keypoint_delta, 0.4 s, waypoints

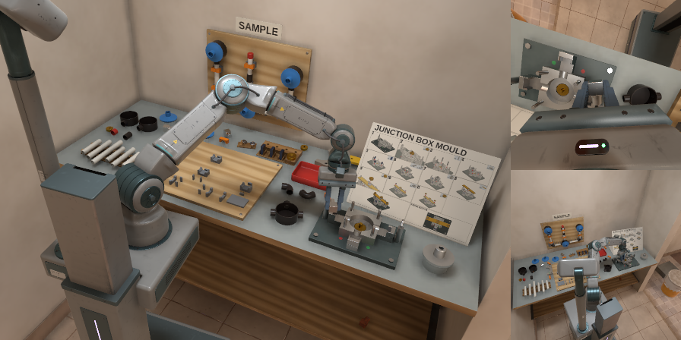R 278 888 1059, -3 97 -26, -100 -1 7, 25. Base. Camera 1868, 2 58 81, 100 -4 0

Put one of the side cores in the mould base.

R583528453470500495495501518
